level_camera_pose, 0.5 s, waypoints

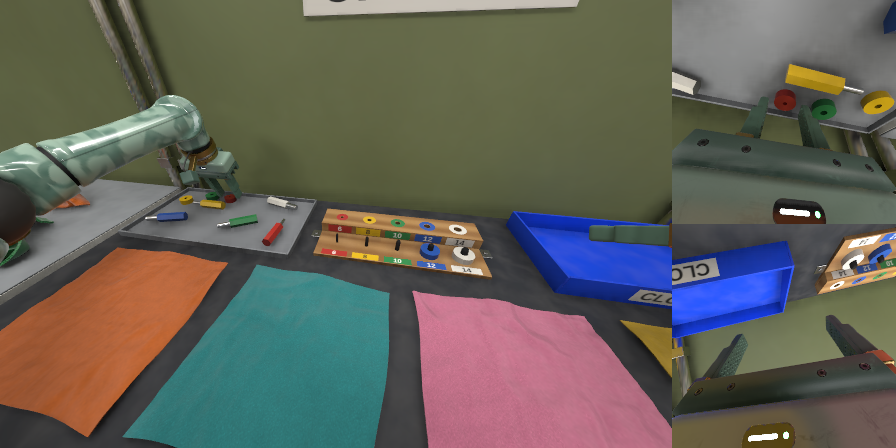R 409 186 232, -7 58 81, -100 -8 -3, 110. L -293 286 548, 6 94 34, -98 0 19, 43. Base. Head 20 36. Camera 317, 0 58 81, 100 0 0
R602547308493558581400492497110 L427572387506594534402500519043 B500500500 E500500

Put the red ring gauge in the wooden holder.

L427574387
